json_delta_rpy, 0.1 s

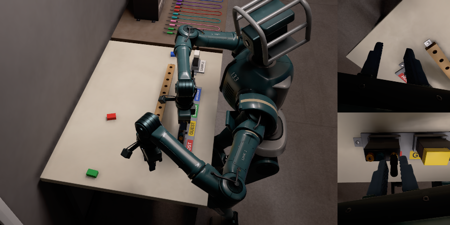R 298 167 992, 0 0 -100, 22 -98 0, 20. L 380 410 1055, 1 0 -100, 58 -82 1, 35. Base. Camera 217 989 1995, 11 -65 -75, -98 -18 1

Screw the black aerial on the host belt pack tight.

{"right": {"position": {"x": 0.7, "y": 0.2, "z": 0.5}, "rotation": {"roll": 0.0, "pitch": 0.4, "yaw": 8.7}, "grip": 0.07}}
